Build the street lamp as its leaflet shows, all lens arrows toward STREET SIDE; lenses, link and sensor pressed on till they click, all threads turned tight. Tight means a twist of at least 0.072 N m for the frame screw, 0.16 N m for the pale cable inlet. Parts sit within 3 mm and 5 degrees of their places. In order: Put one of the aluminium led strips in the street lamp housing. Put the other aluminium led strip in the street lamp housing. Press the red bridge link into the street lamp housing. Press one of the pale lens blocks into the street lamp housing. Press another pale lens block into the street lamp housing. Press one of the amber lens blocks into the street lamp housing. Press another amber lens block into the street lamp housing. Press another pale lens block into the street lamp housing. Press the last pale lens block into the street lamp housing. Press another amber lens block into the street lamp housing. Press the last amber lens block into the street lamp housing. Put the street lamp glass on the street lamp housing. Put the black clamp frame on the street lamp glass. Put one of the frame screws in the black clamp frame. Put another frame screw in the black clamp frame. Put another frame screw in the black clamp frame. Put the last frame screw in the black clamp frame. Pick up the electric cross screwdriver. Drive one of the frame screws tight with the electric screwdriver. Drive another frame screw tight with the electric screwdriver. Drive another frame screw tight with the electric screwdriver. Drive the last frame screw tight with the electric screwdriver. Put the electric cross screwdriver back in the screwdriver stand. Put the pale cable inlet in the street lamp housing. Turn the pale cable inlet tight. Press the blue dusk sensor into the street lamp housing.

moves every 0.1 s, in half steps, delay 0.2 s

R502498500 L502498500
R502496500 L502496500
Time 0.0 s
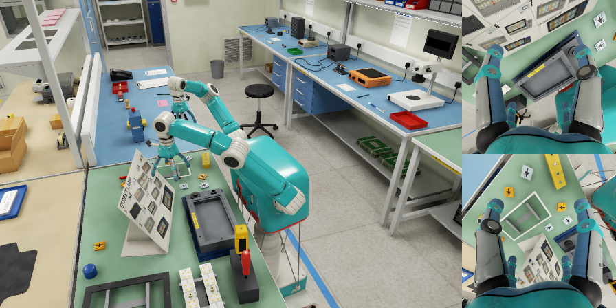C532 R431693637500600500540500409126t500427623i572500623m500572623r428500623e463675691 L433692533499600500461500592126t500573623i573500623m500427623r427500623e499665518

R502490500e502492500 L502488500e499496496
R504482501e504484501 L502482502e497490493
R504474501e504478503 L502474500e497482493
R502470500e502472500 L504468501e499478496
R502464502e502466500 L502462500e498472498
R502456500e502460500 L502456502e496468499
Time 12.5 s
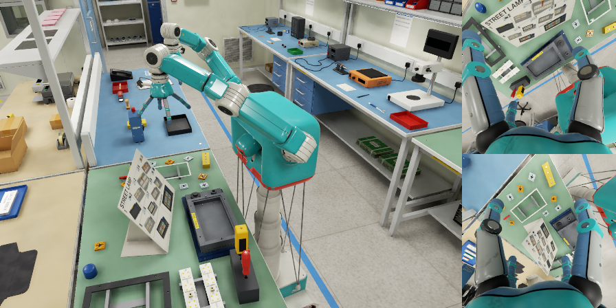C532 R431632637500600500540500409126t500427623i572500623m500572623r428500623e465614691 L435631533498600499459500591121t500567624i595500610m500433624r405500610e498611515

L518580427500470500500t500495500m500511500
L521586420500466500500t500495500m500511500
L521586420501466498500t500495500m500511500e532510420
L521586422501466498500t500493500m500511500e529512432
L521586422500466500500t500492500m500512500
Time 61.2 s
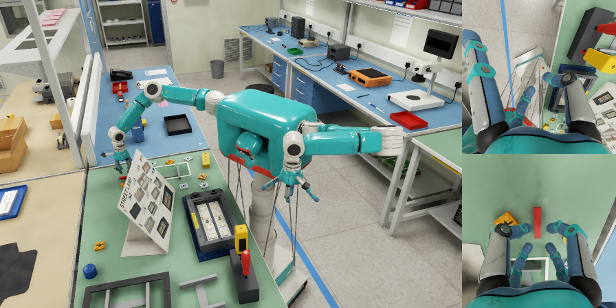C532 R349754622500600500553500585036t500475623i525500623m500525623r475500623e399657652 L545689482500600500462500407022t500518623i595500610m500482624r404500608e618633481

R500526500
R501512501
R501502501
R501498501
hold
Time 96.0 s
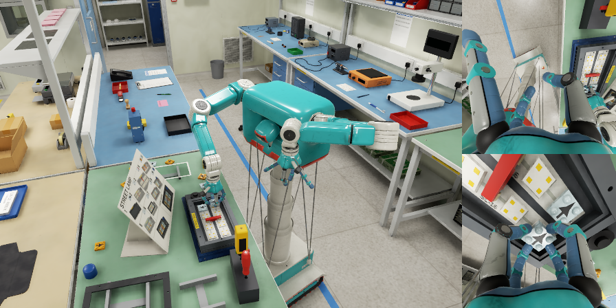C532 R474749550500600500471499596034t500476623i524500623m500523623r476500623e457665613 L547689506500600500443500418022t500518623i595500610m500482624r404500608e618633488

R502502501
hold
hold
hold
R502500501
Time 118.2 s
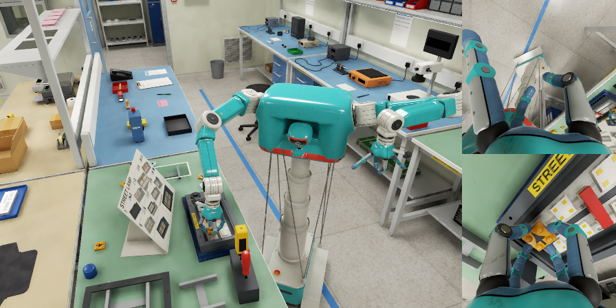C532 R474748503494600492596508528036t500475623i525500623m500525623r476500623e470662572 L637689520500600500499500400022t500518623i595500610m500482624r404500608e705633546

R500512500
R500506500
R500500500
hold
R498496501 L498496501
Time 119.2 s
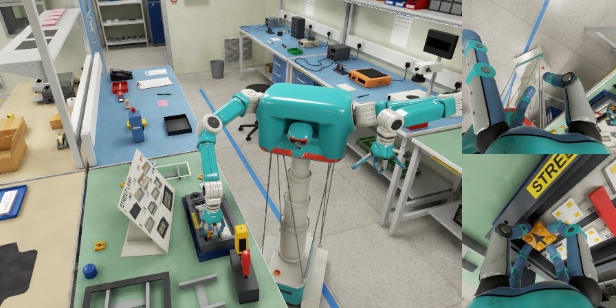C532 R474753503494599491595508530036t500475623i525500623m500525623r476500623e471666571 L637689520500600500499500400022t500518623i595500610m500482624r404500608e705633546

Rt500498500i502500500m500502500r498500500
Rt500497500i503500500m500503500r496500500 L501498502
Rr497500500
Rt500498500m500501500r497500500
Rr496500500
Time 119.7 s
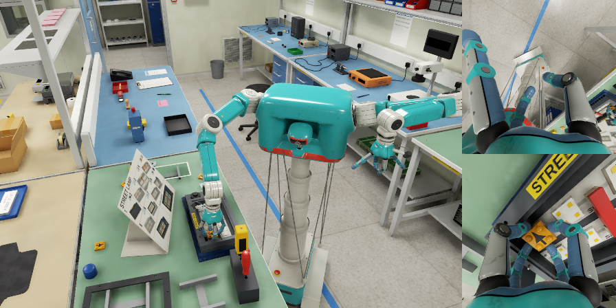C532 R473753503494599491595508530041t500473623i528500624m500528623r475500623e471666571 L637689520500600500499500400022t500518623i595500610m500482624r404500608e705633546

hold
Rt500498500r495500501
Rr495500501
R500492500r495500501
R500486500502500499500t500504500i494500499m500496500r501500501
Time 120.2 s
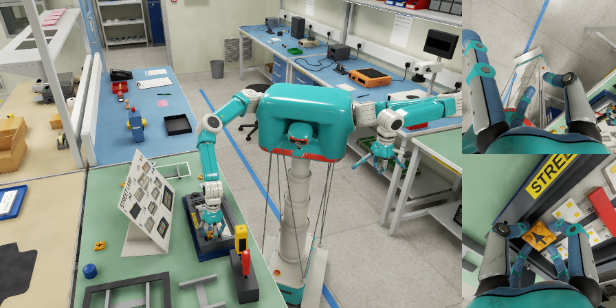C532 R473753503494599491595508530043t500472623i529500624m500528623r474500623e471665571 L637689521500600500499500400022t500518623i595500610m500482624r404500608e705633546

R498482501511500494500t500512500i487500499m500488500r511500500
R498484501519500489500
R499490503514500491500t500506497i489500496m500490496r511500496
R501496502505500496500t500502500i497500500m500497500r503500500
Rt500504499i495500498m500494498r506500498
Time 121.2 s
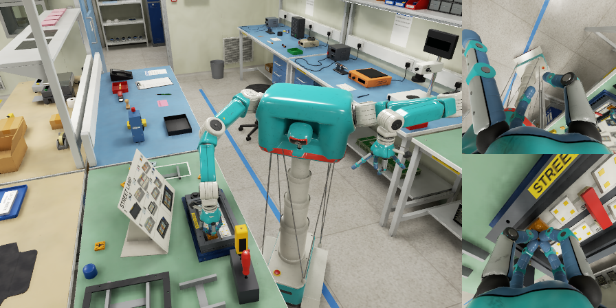C532 R473750503500600500595500530010t500487621i510500620m500511620r489500620e474668569 L637689520500600500499500400022t500518623i595500610m500482624r404500608e705633546

hold
hold
hold
R503496501
hold
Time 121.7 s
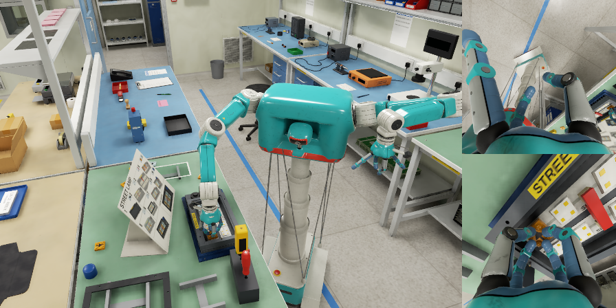C532 R473751503500600500595500530018t500484623i516500623m500516623r484500623e474669569 L637689520500600500499500400022t500518623i595500610m500482624r404500608e705633546

hold
hold
R501500502
R501506502
R501510502
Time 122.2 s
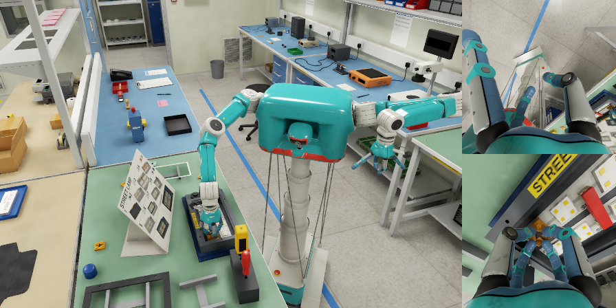C532 R473750503500600500595500530019t500484623i516500623m500516623r484500623e474669569 L637689520500600500499500400022t500518623i595500610m500482624r404500608e705633546

R501512502
R501516502
R501520502
hold
R501520502m500501501
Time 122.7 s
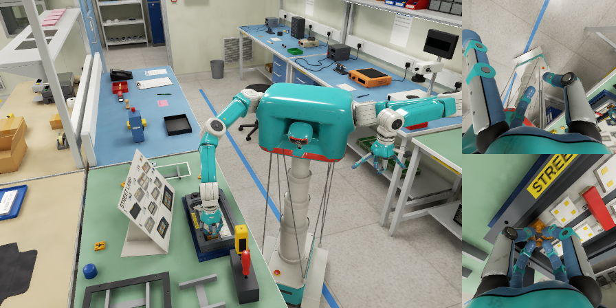C532 R473751503500600500595500530019t500484623i516500623m500516623r484500623e475670569 L638689521500600500499500400022t500518623i595500610m500482624r404500608e705633546

Ri501500501r499500501
hold
hold
R500490500t500497501i504500501m500504501r496500501
R500480500t500496501m500505502
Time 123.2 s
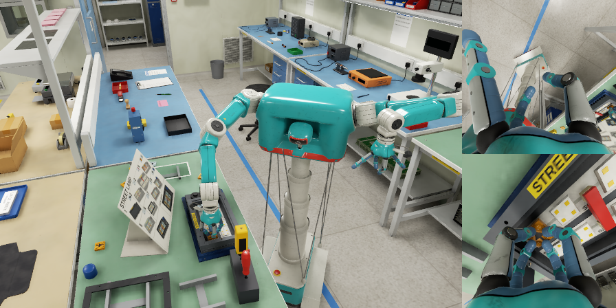C532 R473752503500600500595500530018t500484623i516500623m500516622r484500623e475670569 L638689521500600500499500400022t500518623i595500610m500482624r404500608e705633546

R499470498m500504501
R500464506t500497500i503500500m500504500r496500500
R498454522500504500500t500490500i511500500m500510500r489500500
R493448543500508500500t500489499m500511499
R487448573500512500500i509500500r491500500
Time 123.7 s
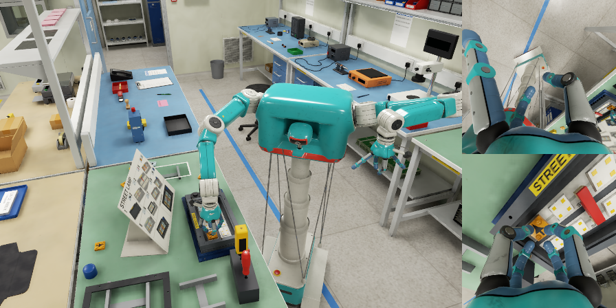C532 R473745503500600500595500530028t500480624i520500623m500521624r480500623e473666570 L638689521500600500499500400022t500518623i595500610m500482624r404500608e705633546

R484452600500514500500
R481464616500516500500t500499500m500502500
R481478622502518499500
R481490622502518499500
R481496622501518497500
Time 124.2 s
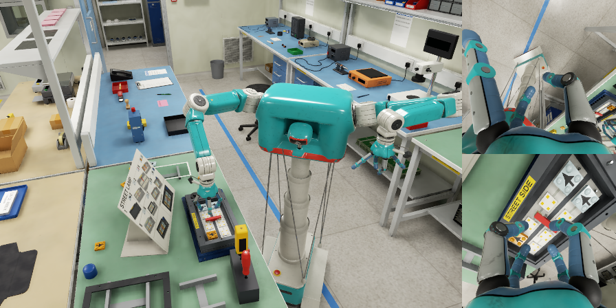C532 R469734526499600500598501518048t500469623i530500624m500531623r469500624e457648586 L637689521500600500499500400022t500518623i595500610m500482624r404500608e705633546

R481498622501516497500
R482498624502516499500e468478597
R481496622502516499500e474480603
R483496621502518499500e477496611
R481498622502518499500e480514625
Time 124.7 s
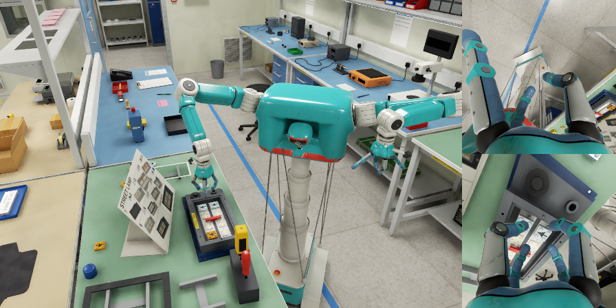C532 R464734559500600500600500502048t500469623i530500624m500531623r469500624e445640612 L637689521500600500499500400022t500518623i595500610m500482624r404500608e705633546

R479498623500516500500
R479498623500516500500
R481500622500518500500
R480512620502518499500
R481526616502518499500
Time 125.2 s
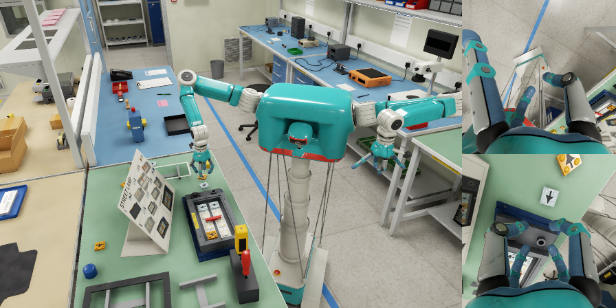C532 R458734591500600500599500486048t500469623i530500624m500531623r469500624e441641646 L637689521500600500499500400022t500518623i595500610m500482624r404500608e705633546

R483544609503516501500
R485556593501514502500e524492547
R490558559500510500500e502492499
R496554529
R498532507
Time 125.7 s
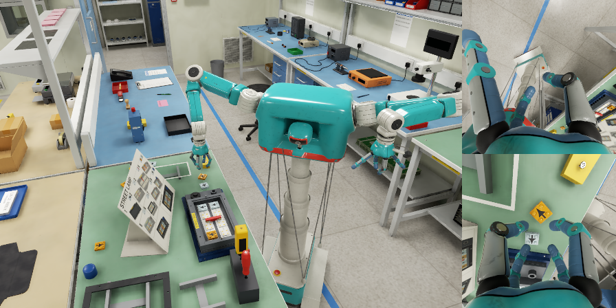C532 R454745619500600500596500471048t500469623i530500624m500531623r469500624e450643672 L638689521500600500499500400022t500518623i595500610m500482624r404500608e705633546

hold
R501498502
hold
R500500500
R500516500
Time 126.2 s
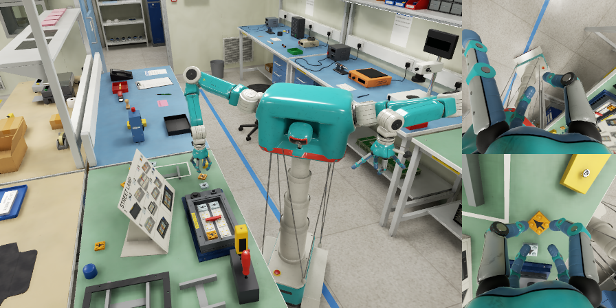C532 R454751621500600500595500470048t500469623i530500624m500531623r469500624e448643669 L638689521500600500499500400022t500518623i595500610m500482624r404500608e705633546

R503534501
R503544501
R501544502
R501536502e484522469
R501526502
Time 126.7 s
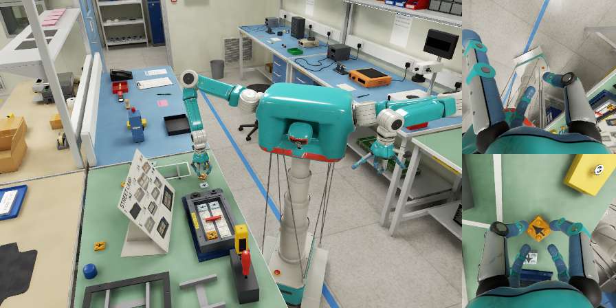C532 R454758621500600500595500470048t500469623i530500624m500531623r469500624e444645662 L637689521500600500499500400022t500518623i595500610m500482624r404500608e705633546

R501512502
hold
hold
Rt500504500i495500500m500496500r505500500
Rt500510500i494500500m500490500r506500500
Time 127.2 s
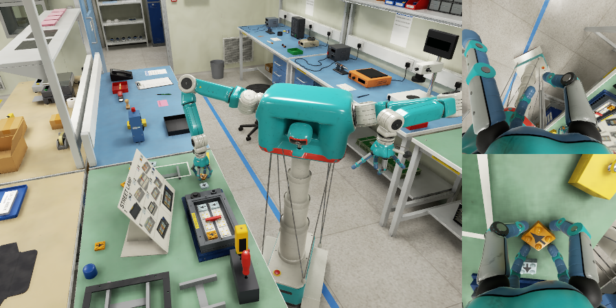C532 R454763621500600500595500470048t500469623i530500624m500531623r469500624e442649657 L637689521500600500499500400022t500518623i595500610m500482624r404500608e705633546

Rt500505500m500495500
Rt500505500i494500500m500495500r506500500
Rt500502499i497500499m500497499r503500499
Rt500506498i493500497m500492497r508500497
hold
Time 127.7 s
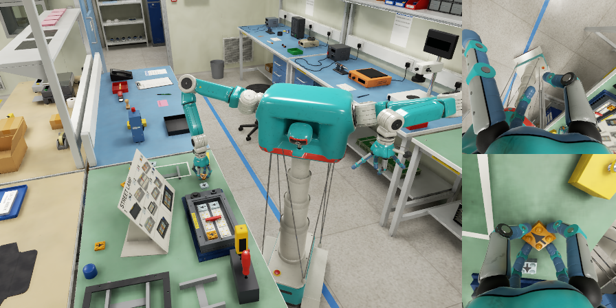C532 R454763621500600500595500470037t500475623i525500624m500526624r474500624e442649658 L637689521500600500499500400022t500518623i595500610m500482624r404500608e705633546

Rm500492497
hold
hold
hold
hold
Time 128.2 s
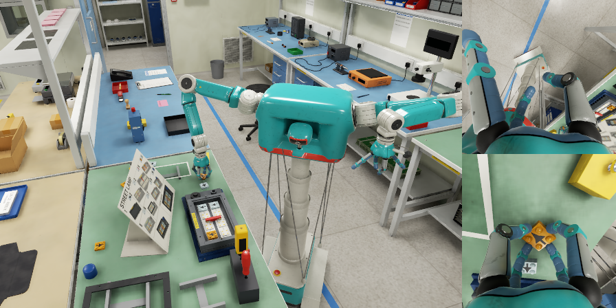C532 R454763621500600500595500470036t500476623i524500623m500525623r475500623e442649658 L637689521500600500499500400022t500518623i595500610m500482624r404500608e705633546

R500496500
R500490500
R500482500
R501474497
R506462483498498501500
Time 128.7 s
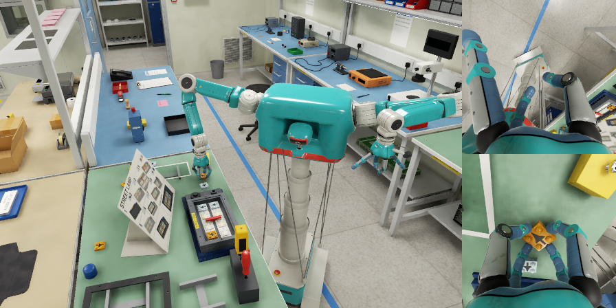C532 R454762621500600500595500470036t500476623i524500623m500525623r475500623e442648658 L637689521500600500499500400022t500518623i595500610m500482624r404500608e705633546

R511452462498494501500
R517448432499490498500
R525446407499486498500
R530448397497482499500
R531448395497482499500
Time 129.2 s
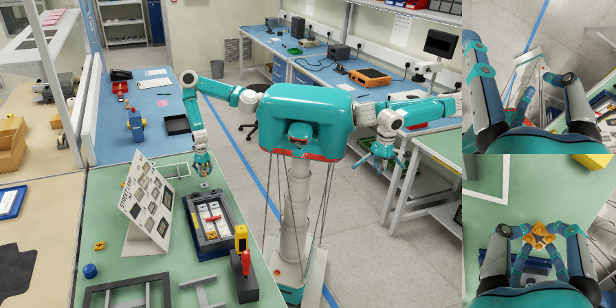C532 R457751610501600499597499475036t500476623i524500623m500525623r475500623e444646660 L638689521500600500499500400022t500518623i595500610m500482624r404500608e705633546

R531456393497484497500
R529464389497484497500
R531478386497482499500
R532488386497482499500
R532494384497484499500e508510388
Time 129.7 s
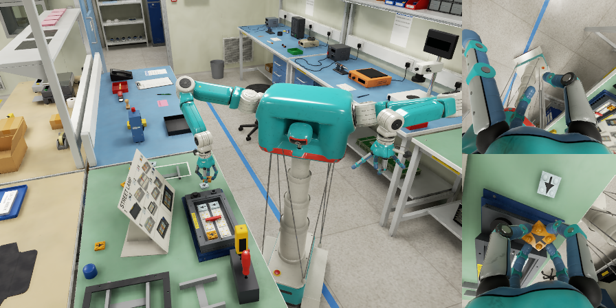C532 R465740581502600497600497491036t500476623i524500623m500525623r475500623e439647641 L637689521500600500499500400022t500518623i595500610m500482624r404500608e705633546

R530496386497484499500
R532496386497482497500
R532498386497482497500
R532498386497484499500 L501498502
R531498386497484499500
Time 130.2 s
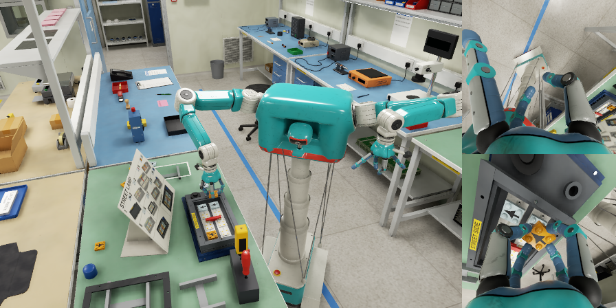C532 R474739550505600497600495508036t500476623i524500623m500525623r475500623e442651612 L637689520500600500499500400022t500518623i595500610m500482624r404500608e705633546

R532496384497484497500
R531500388497484499500
R530508391497484499500
R526520403497484499500
R517534436497490499500i495499499
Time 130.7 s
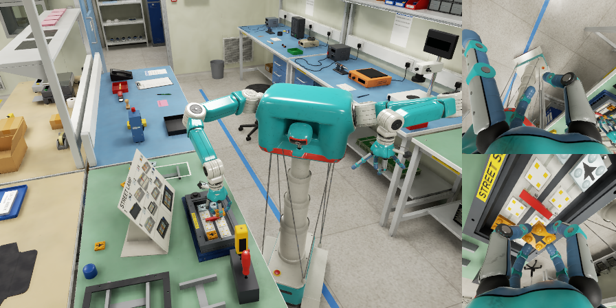C532 R482740519508600496597493523036t500476623i524500623m500525623r475500623e454659587 L637689521500600500499500400022t500518623i595500610m500482624r404500608e705633546

R508542469497496499500
R499530492498498501500
hold
hold
hold
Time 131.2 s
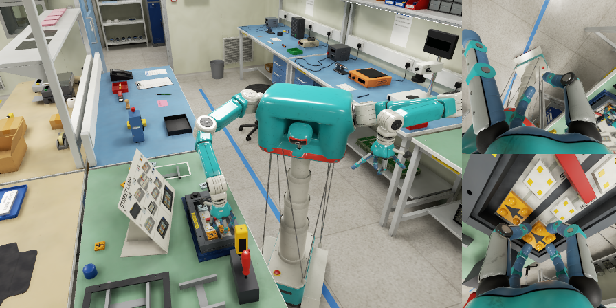C532 R485748507509599496595492530036t500476623i525500623m500525623r475500623e466669575 L637689521500600500499500400022t500518623i595500610m500482624r404500608e705633546

R501508504500502500500
R503518503
R505520502500502500500
R503512501
R503504501
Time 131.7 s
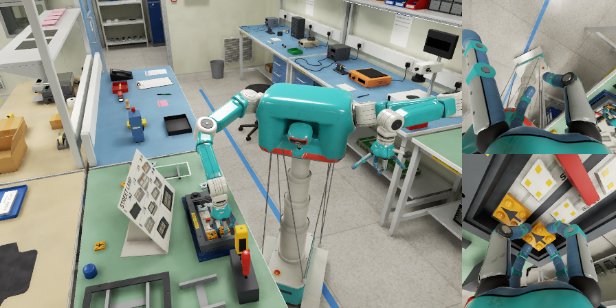C532 R486751507509600496595492529036t500476623i525500623m500525623r475500623e466671575 L637689520500600500499500400022t500518623i595500610m500482624r404500608e705633546

R503500501
hold
hold
hold
Rt500503499i497500499m500496499r503500499
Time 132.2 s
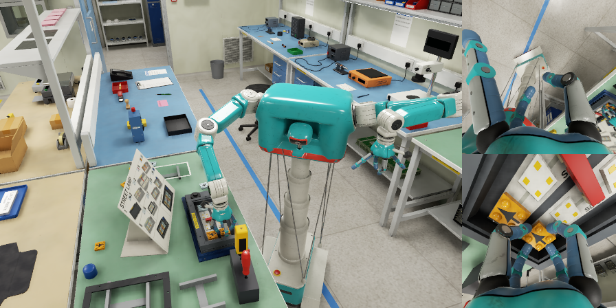C532 R486752507509599496596492528036t500476623i525500623m500525623r475500623e467672575 L637689520500600500499500400022t500518623i595500610m500482624r404500608e705633546

Rt500501500i499500500m500499500r501500500
Rt500498500i502500500m500502500r499500500
Rt500497500i503500500m500503500r497500500
Rt500496500i504500500m500504500r497500500
hold
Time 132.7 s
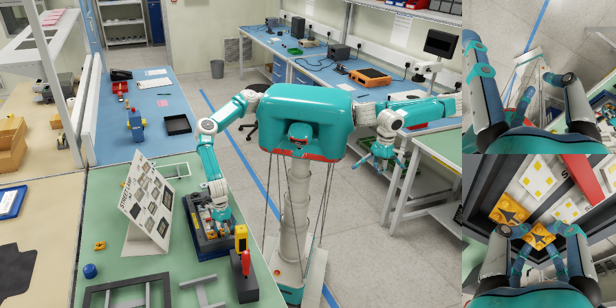C532 R486752507509599496596492528038t500474624i526500624m500526623r473500624e467672575 L637689520500600500499500400022t500518623i595500610m500482624r404500608e705633546

R503498501m500504500
Rm500504500
R503494501t500499500m500505501
R501490502m500505501
R503484501502500506500t500509500i490500500m500494501r509500500
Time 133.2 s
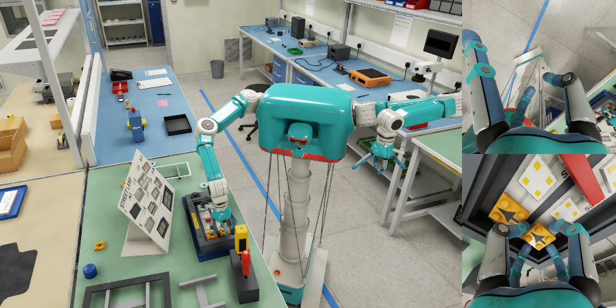C532 R486752507509599496596492528042t500472623i529500624m500527622r472500623e467672575 L637689521500600500499500400022t500518623i595500610m500482624r404500608e705633546

R506482498506500515500t500513500i487500500m500489501r513500500
R508486497506500517500m500488500
R504494499506500511500i493500499m500494499r507500499
Rt500503499i495500498m500496498r504500498
R499498503t500501500i499500500m500497500r501500500
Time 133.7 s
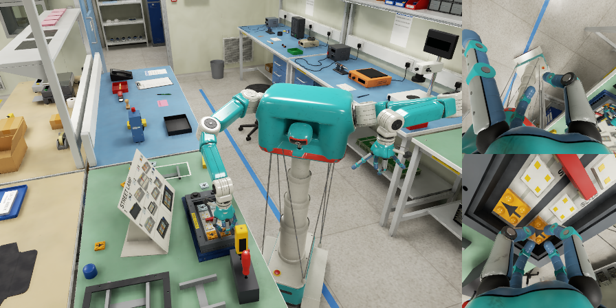C532 R487749507500600500596500528024t500483624i518500624m500520624r482500624e470669572 L638689520500600500499500400022t500518623i595500610m500482624r404500608e705633546

R501500502
R501502502i501500500
Rm500499500
hold
hold
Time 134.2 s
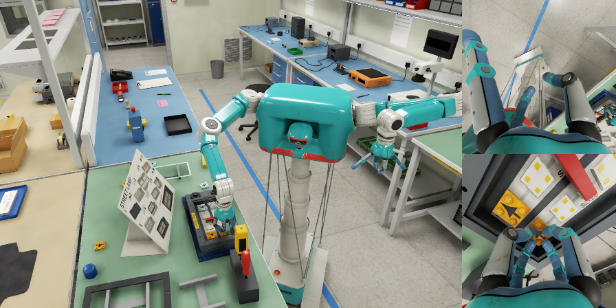C532 R487750507500600501596500528019t500484623i516500623m500517624r483500624e471670572 L637689520500600500499500400022t500518623i595500610m500482624r404500608e705633546

R501498502
R501502502
R501508502
R501512502
R501516502
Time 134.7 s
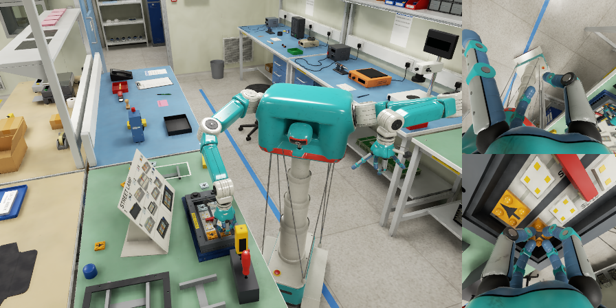C532 R487751507500600500596500528019t500484623i517500623m500516623r484500623e471670572 L637689520500600500499500400022t500518623i595500610m500482624r404500608e705633546

R501518502500500500500t500499500
R501520502r499500500
R501520502t500499500
Ri499500501
Rm500501501
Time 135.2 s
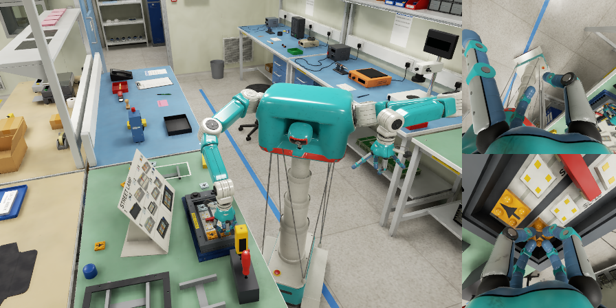C532 R487751506500600499596500528018t500484623i517500623m500516623r485500623e471671571 L638689521500600500499500400022t500518623i595500610m500482624r404500608e705633546

hold
R499498498500500500500t500496501i502500501m500504501r496500501
R500490500m500505501r495500501
R501482502500500500500i503500501r496500501
R501472504t500499500i502500500m500501500r499500500
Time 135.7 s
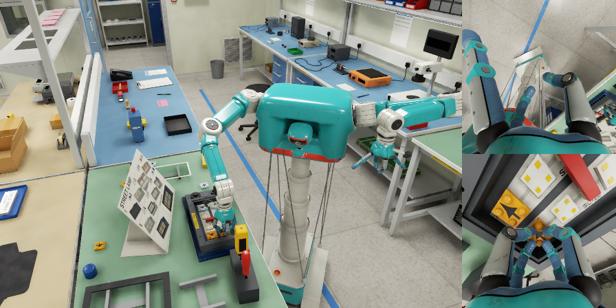C532 R487751506500600500596500528019t500483623i517500623m500516623r484500623e471670571 L638689521500600500499500400022t500518623i595500610m500482624r404500608e705633546

R501464502i501500500
R501462502t500501500
R501466502
R500476500
hold
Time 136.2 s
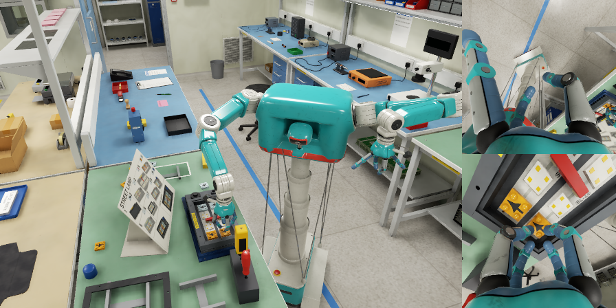C532 R487744506500600500596500528025t500481624i519500624m500519623r481500623e470666572 L637689520500600500499500400022t500518623i595500610m500482624r404500608e705633546

hold
hold
R501498502
hold
Rt500497501i504500501m500502501r497500501
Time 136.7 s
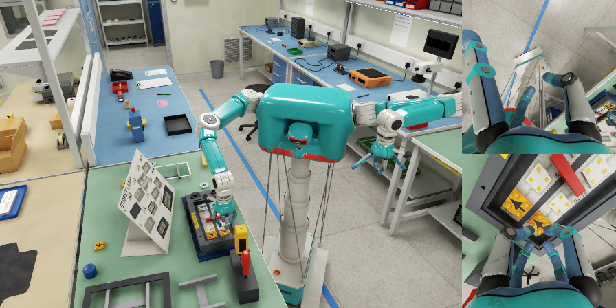C532 R487742506500600500596500528024t500481624i519500624m500519623r481500623e469665572 L637689520500600500499500400022t500518623i595500610m500482624r404500608e705633546

Rt500484504i518500504m500515504r480500505
Rt500468504i552500500m500534504r457500503
Rt500454500i568500488m500547500r439500492
Rt500462496i559500482m500541496r447500486
Rt500475495r465500486
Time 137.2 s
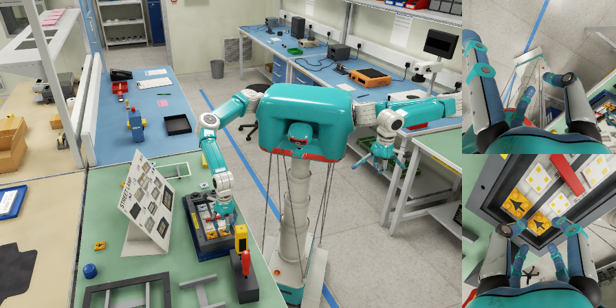C532 R487742506500600500596500528065t500460628i547500629m500539628r455500629e469665572 L637689520500600500499500400022t500518623i595500610m500482624r404500608e705633546

Rr484500491
Ri507500494r489500492
Rr491500493
R496498518500506500500t500510500i502500498m500492500
R486498548500514500500t500512500m500488500
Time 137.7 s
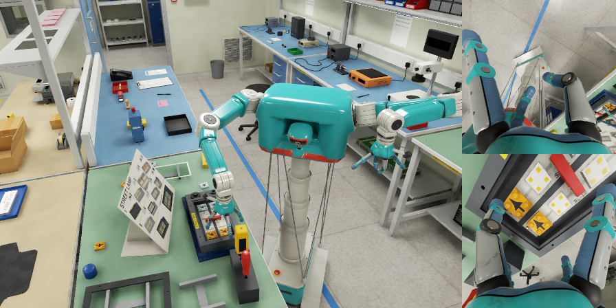C532 R487742506500600500596500528126t500428623i595500610m500572623r409500613e469665572 L637689520500600500499500400022t500518623i595500610m500482624r404500608e705633546

R473498576500522500500t500511500
R464498599500528500500t500508499m500490499
R463498612499532498500t500506499m500490499
R461498615499532498500t500505500m500489500
R462500616502534499500t500506500m500488500
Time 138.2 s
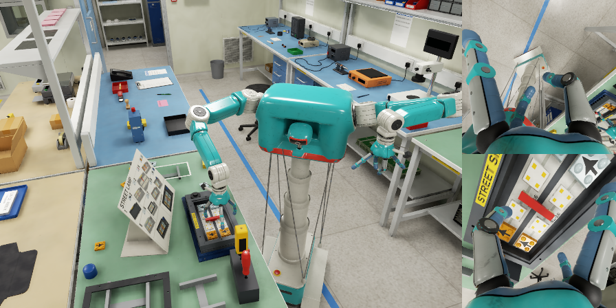C532 R481742524499600500599501510103t500442623i596500608m500558623r403500608e458660583 L637689520500600500499500400022t500518623i595500610m500482624r404500608e705633546

R462500616502534499500t500507500m500488500
R461500615502532499500t500508500m500488500
R461500615502532499500t500507500m500488500
R461500615500534500500t500507500m500488500e475478599
R461500615500534500500t500507500m500495500
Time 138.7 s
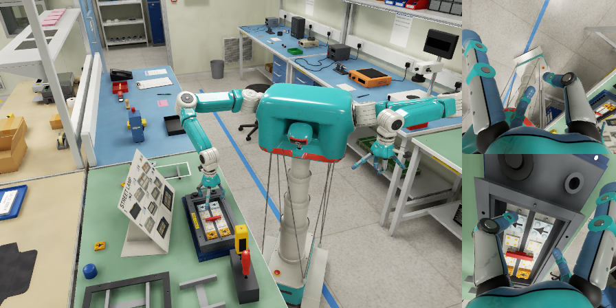C532 R470743554500600500598500480076t500452623i596500608m500541623r403500608e443654608 L637689520500600500499500400022t500518623i595500610m500482624r404500608e705633546

R461498613500532500500t500510500m500495500
R459500613502532499500t500512500m500497500
R454498611502534499500t500502499m500495499
R443500606502534499500t500506498i497500502m500487496r502500502
R432500598500534500500t500502500i501500500m500498500r501500500
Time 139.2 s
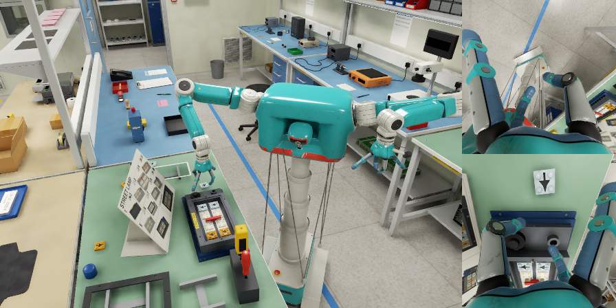C532 R459743584500600500587500451053t500465623i596500608m500532623r403500608e439649637 L637689521500600500499500400022t500518623i595500610m500482624r404500608e705633546

R420500589500534500500t500510499i498500502m500491498r501500501
R411500582500534500500t500501501i502500499m500506502r499500499
R407500577500532500500t500501500r497500497
R406500575501532502500t500498501r498500498e520494542
R404498576503534501500r498500498
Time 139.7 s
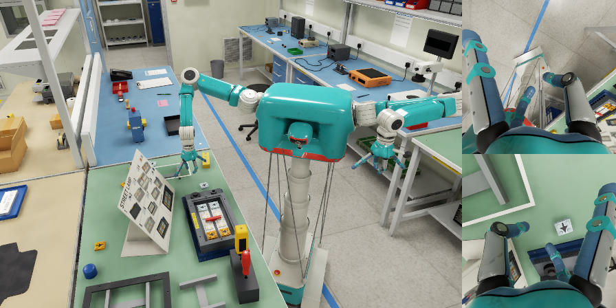C532 R439744609501600500567499426042t500471623i596500609m500526622r405500610e445643662 L637689521500600500499500400022t500518623i595500610m500482624r404500608e705633546

R403498572500534500500
R404500574500534500500
R406500573501532502500
R406500573501532502500
R404500576501532502500
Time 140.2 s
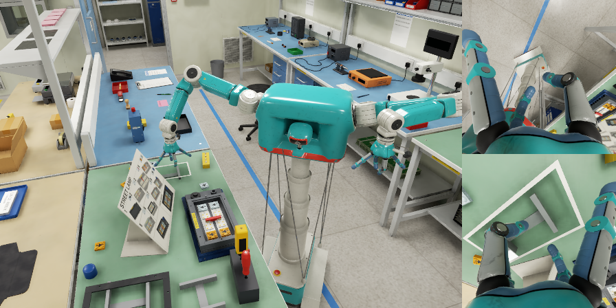C532 R413744628501600500541500409048t500469623i596500608m500530623r405500610e448642669 L637689521500600500499500400022t500518623i595500610m500482624r404500608e705633546

R404498574501532502500
R406500573502534499500
R409502572502534499500
R428514554501526502500
R460532530
